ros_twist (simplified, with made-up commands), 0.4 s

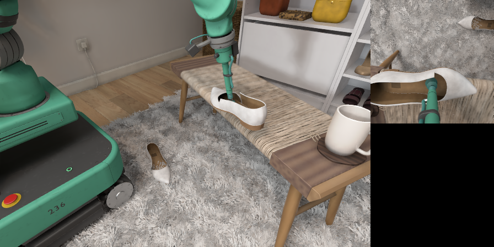R 531 -491 443, 21 -11 -97, 11 99 -9, 0. Camera 11 -814 805, 57 59 -58, 71 -71 -2

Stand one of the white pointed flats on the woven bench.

twist: {linear: {x: 0.178, y: -0.054, z: -0.010}, angular: {x: 0.11, y: 0.08, z: -0.02}}
gripper: {position: 0.000}
